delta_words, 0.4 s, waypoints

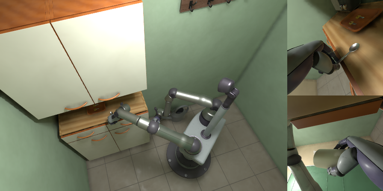R 36 1580 648, 21 -69 -69, -81 28 -52, 64, tips 17 13 137, 26 94 138, 6 94 138, -15 87 134. L -322 1505 664, 0 100 0, 98 0 21, 6, tips 17 -41 136, 24 -65 137, 5 -62 138, -11 -29 83. Camera 2414, -4 85 53, 100 4 0

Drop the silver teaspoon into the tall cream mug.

R up 1 tipaway 0 close 15t501521497i501487499m499491499r498499500 L up 3 ccw 1 close 6t500493498i500503499m500505498r500502492
